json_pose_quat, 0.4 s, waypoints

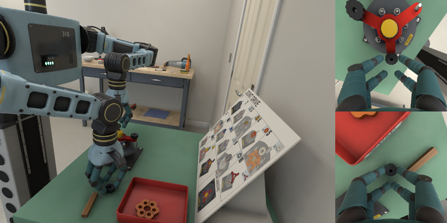R 409 -192 18, 0 0 -100, -56 -83 0, 20, tips 19 -18 131, 19 18 131, -19 7 127, -19 -7 127. L 327 28 98, 0 0 -100, -88 -48 0, 30, tips 19 23 131, 19 -23 131, -19 -15 128, -19 15 128. Base. Camera 647 -584 403, -20 92 -34, 97 24 9
{"right": {"position": [0.409, -0.192, 0.018], "rotation": [0.002, -0.956, 0.295, 0.000], "gripper": 0.020, "thumb": [0.019, -0.018, 0.131], "index": [0.019, 0.018, 0.131], "middle": [-0.019, 0.007, 0.127], "ring": [-0.019, -0.007, 0.127]}, "left": {"position": [0.327, 0.028, 0.098], "rotation": [0.001, 0.859, -0.511, 0.000], "gripper": 0.030, "thumb": [0.019, 0.023, 0.131], "index": [0.019, -0.023, 0.131], "middle": [-0.019, -0.015, 0.128], "ring": [-0.019, 0.015, 0.128]}, "base": [0.000, 0.000, 0.000]}

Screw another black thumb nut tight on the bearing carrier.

{"right": {"rotation": [0.002, -0.955, 0.296, 0.001], "gripper": 0.006, "thumb": [0.019, -0.011, 0.129], "index": [0.019, 0.005, 0.126], "middle": [-0.019, 0.005, 0.127], "ring": [-0.019, -0.005, 0.127]}, "left": {"position": [0.318, 0.010, 0.098], "rotation": [0.000, 0.999, 0.044, 0.000], "middle": [-0.019, -0.023, 0.131], "ring": [-0.019, 0.023, 0.131]}}
